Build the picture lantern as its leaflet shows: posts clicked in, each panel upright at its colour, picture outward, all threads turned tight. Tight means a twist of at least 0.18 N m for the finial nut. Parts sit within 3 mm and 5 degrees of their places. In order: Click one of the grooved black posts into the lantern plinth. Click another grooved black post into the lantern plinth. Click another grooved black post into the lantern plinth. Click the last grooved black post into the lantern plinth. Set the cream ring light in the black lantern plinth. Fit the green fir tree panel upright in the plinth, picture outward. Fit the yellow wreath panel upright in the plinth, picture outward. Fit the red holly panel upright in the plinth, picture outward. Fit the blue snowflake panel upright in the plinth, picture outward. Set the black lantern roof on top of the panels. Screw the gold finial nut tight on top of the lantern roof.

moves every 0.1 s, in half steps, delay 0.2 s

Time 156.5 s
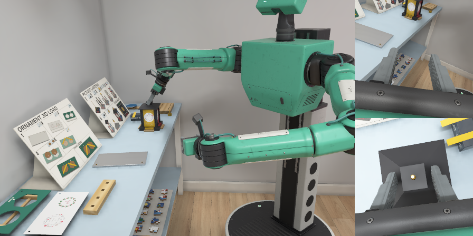C519 R455618668446584507512499599050e489542577 L508598487473520594596500528047e616572428

R510432514499494498500e503456510
R520428530500486494503e493458531
R532442557500476487500e477464562
R543462577499470484504
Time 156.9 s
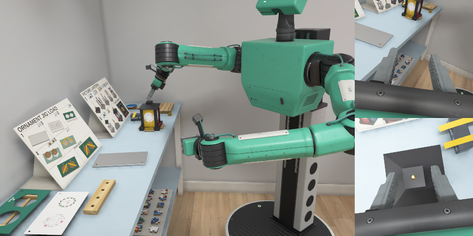C519 R456608669447584506510499600050e490535578 L508598487473520594596500528047e616572428

R546486588501468483500
R549506590503468482504
R550524587503468482500
R547536584503466484504
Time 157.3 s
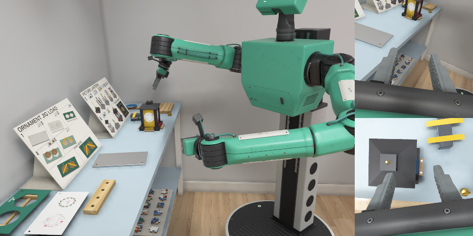C519 R465600687458591495485499599061e481531602 L508598487473520594596500528047e616572428

R546548582505466484500
R542560575505468484500
R537570566508468485500
R532578555508468487500
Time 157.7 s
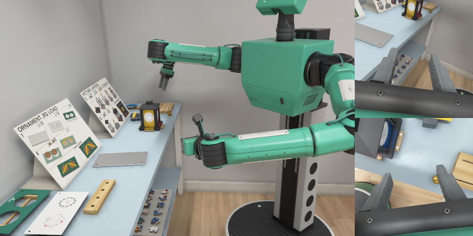C519 R474608703471595489463500593065e478538619 L508598487473520594596500528047e616572428

R525580540509474489500
R518576526508482491500
R510562512505490494500
R506550505
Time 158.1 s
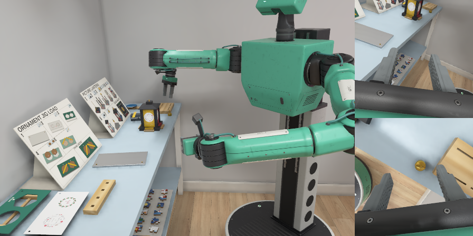C519 R481625716483598488443500582065e477550633 L508598487473520594596500528047e616573428

R503532501
R502518499
hold
hold
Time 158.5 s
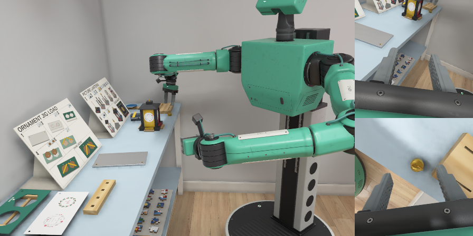C519 R482637718486598489439500579065e477556635 L508598487473520594596500528047e616573428

hold
R502498499
R502500499502502499488
R503514503507508489500
R504530507513514481485
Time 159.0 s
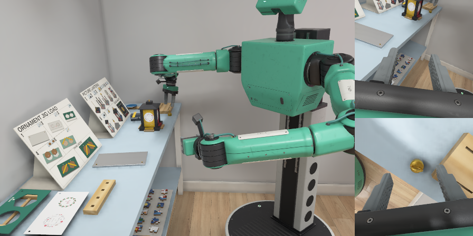C519 R482638717486599489439500579065e477556635 L508598487473520594596500528047e616573428

R504542505513514481500
R503548503508510487500
R503546503504506492500
R503542501
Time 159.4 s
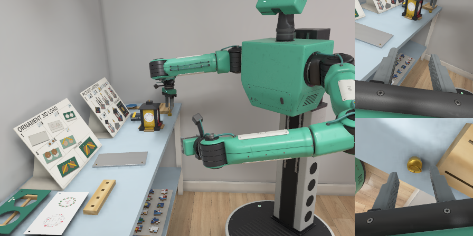C519 R482644718497600497446500584046e477562631 L508598487473520594596500528047e616573428

R504530501
R504516499
R502506499
hold
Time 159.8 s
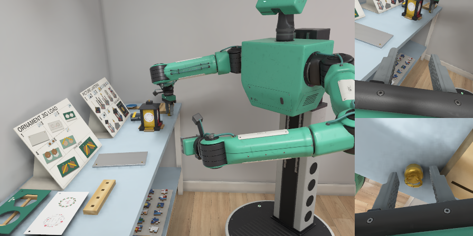C519 R483654719500600499448501586046e478568632 L508598487473520594596500528047e616572428

hold
R502496499501500502460
R502496499500500500460
R502498499500500500462
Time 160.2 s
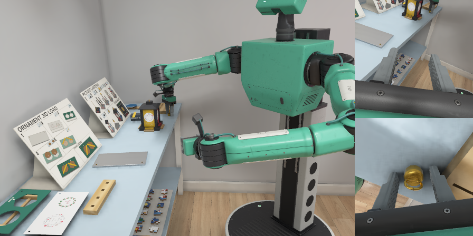C519 R483655719500600499448501586046e478569632 L508598487473520594596500528047e616573428

R502498499
hold
hold
R502474499
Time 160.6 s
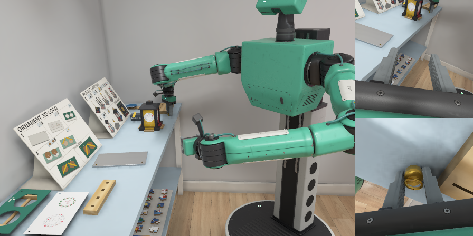C519 R483655719500600499448500586026e478568632 L508598487473520594596500528047e616573428

R501446497500496500500
R497420490500488500500
R493404483500478500500
R488398476500472500500
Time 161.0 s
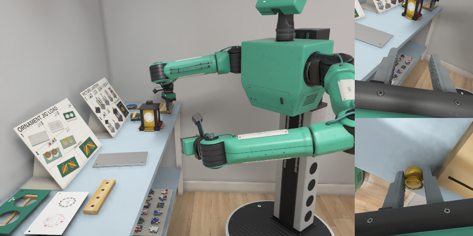C519 R482645718500600499445500583026e477563629 L508598487473520594596500528047e616573428

R485400471500470500500
R481402466500468500500
R478402463500468500500
R474406458500468500500
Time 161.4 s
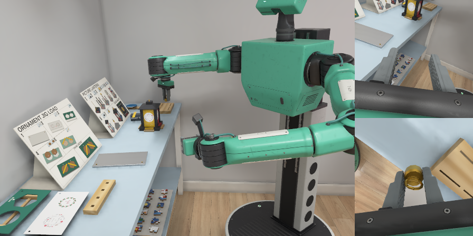C519 R479625713500600500429500571026e477556623 L508598487473520594596500528047e616573428

R473408452500468500500
R469414447500468500500
R466422439500468500500e512472444
R463436428498468501500
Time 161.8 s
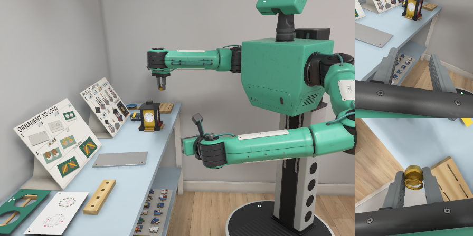C519 R471603701500600500412500548026e478543609 L508598487473520594596500528047e616573428

R460454418498468501500
R461480414500470500500
R463508415500470500500
R473538433500476500500
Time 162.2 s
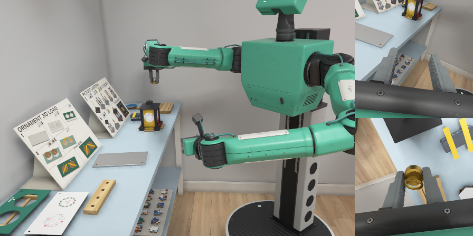C519 R462593684500600500403500525026e482539594 L508598487473520594596500528047e616573428

R483556459498484501500
R493556483
R499548496
R503532501
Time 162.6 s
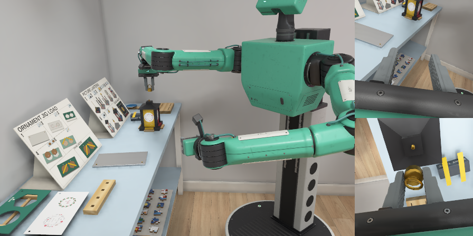C519 R457604674500600499401500512026e485545586 L508598487473520594596500528047e616572428

R503516501
R502504499
R502500499
hold
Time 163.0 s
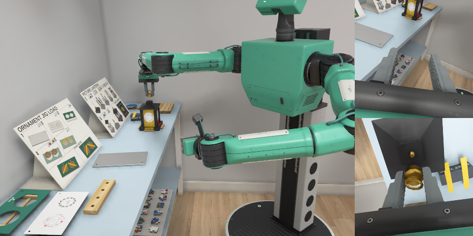C519 R457609674500600499401500512026e484547586 L508598487473520594596500528047e616572428

hold
R500496485502500499500
R497498471
R497502471502498499500
R498506482
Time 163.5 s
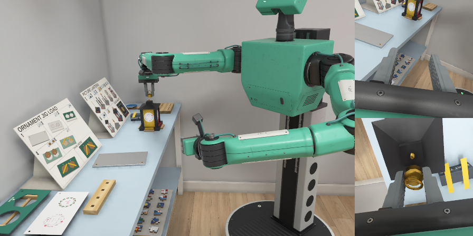C519 R457609671500600500401500512026e486548583 L508598487473520594596500528047e616572428

R500506494
R502506499
R502508499
R502510499
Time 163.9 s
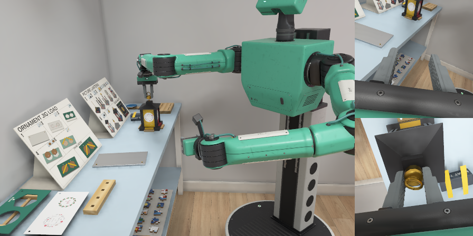C519 R456611668501600500401501511026e487549581 L508598487473520594596500528047e616572428

R502508499
R503506501
hold
hold
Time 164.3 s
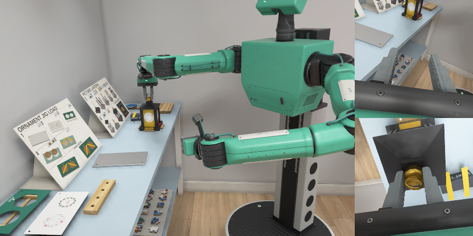C519 R456613668501600500401501511026e487550581 L508598487473520594596500528047e616572428

hold
hold
R503500501500508500500
R503500501500544500500
R503500501500582500500
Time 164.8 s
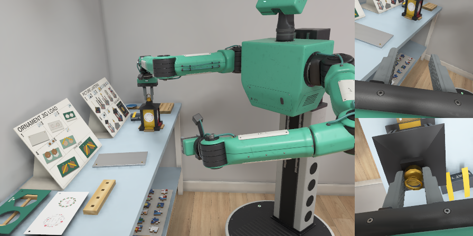C519 R456613668501600500401501511026e486550581 L508598487473520594596500528047e616572428

R503500501500600500500
R503500501500602500500
R503500501500602500500
R503500501500602500500
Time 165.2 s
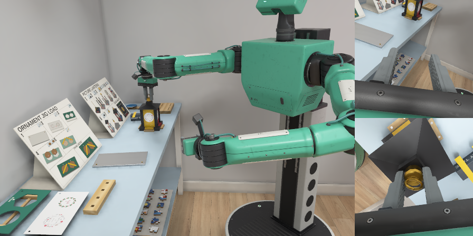C519 R456613668501600500420501560026e486550581 L508598487473520594596500528047e616572428

R503500501501602502500
R503500501501604502500
R503500501500602500500
R501500502500602500500
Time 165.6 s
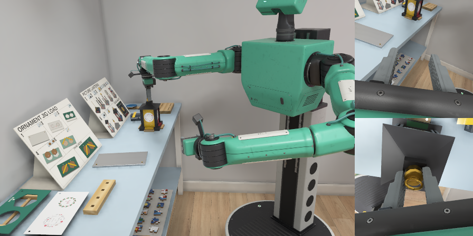C519 R456613668501600500487500599026e487551581 L508598487473520594596500528047e616573428

R503500501501602502500
R503500501500602500500
R503500501500602500500
R503500501500604500500
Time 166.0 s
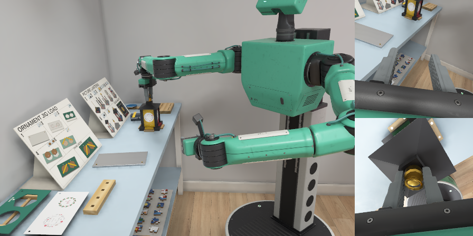C519 R456613668501600500561499579026e487551580 L508598487473520594596500528047e616572428

R503500501500602500500
R503500501500602500500
R503500501500602500500
R503500501500602500500
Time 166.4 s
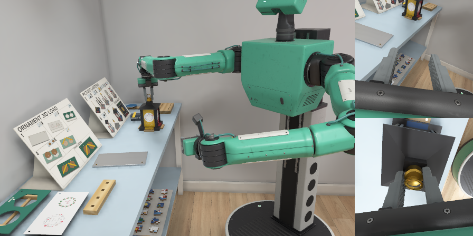C519 R456613668501600500600499503026e486551581 L508598487473520594596500528047e616572428

R503500501500604500500
R503500501502604499500
R503500501502602499500
R503500501501602502500
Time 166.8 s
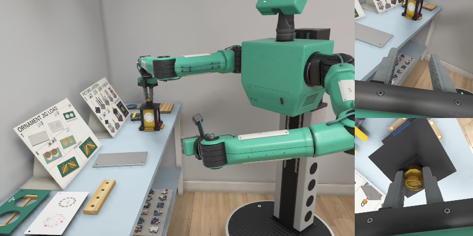C519 R456613668501600500579499438026e486551581 L508598487473520594596500528047e616572428

R503500501501604502500
R503500501500604500500
R502500499500602500500
R502500499502602499500
